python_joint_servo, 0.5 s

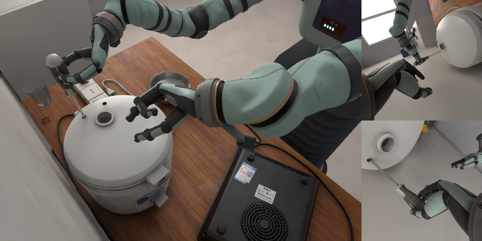R joints 59 31 2 76 64 -57 -86, 750 -268 396, 96 -24 -15, 24 97 -5, 23, tips 14 20 105, 20 56 105, 5 55 105. L joints 127 24 -137 48 36 37 18, 723 -48 428, 85 -25 -47, 28 96 0, 15, tips 13 -20 104, 13 -59 105, 5 -37 62. Torso joints 242. Camera 834 185 778, -39 -45 -80, -76 65 1
right.servo_j([1.036, 0.539, 0.032, 1.333, 1.114, -0.990, -1.503])
right.gripper.move(0.023)
right.move_thumb(0.014, 0.020, 0.105)
right.move_index(0.020, 0.056, 0.105)
right.move_middle(0.005, 0.055, 0.105)
left.servo_j([2.218, 0.417, -2.391, 0.830, 0.636, 0.644, 0.318])
left.gripper.move(0.015)
left.move_thumb(0.013, -0.020, 0.104)
left.move_index(0.013, -0.059, 0.105)
left.move_middle(0.005, -0.037, 0.062)
torso.move(0.242)

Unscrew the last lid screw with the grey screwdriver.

right.servo_j([1.279, 0.197, -0.027, 1.034, -0.294, -1.219, -0.458])
right.gripper.move(0.008)
right.move_thumb(0.015, 0.038, 0.100)
right.move_index(0.019, 0.046, 0.103)
right.move_middle(0.005, 0.048, 0.102)
left.servo_j([2.217, 0.416, -2.391, 0.829, 0.636, 0.642, 0.319])
left.move_index(0.012, -0.059, 0.105)
left.move_middle(0.005, -0.037, 0.063)
